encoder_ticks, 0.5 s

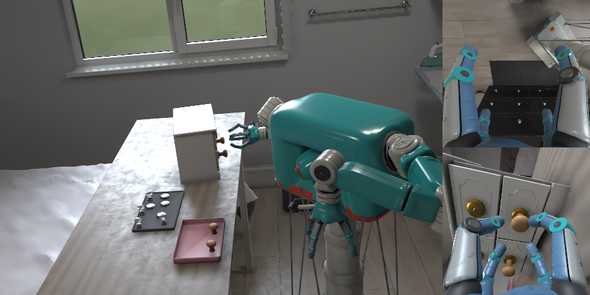R joints -41 18 94 51 130 -82 114, -152 -750 90, 82 -58 1, 33 45 -83, 49, tips 0 -31 123, 32 0 123, 0 31 123, -31 0 123. L joints 71 68 -46 124 -79 105 -17, 378 254 252, 0 1 -100, 0 -100 -1, 126, tips 0 73 123, 73 0 123, 0 -73 123, -73 0 123. Torso joints 495. Base. Camera 1277 1009 1065, -56 -72 -41, -76 65 -11
1587,2257,3120,2632,3530,1120,3350,49,0,-31,123,32,0,123,0,31,123,-31,0,123,2860,2817,1526,3458,1150,3237,1852,126,0,73,123,73,0,123,0,-73,123,-73,0,123,495,0,0,2048

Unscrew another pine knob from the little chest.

1615,2277,3106,2636,3514,1157,3344,44,0,-29,123,29,0,123,0,29,123,-28,0,123,2860,2817,1526,3458,1150,3237,1852,126,0,73,123,73,0,123,0,-73,123,-73,0,123,495,0,0,2048
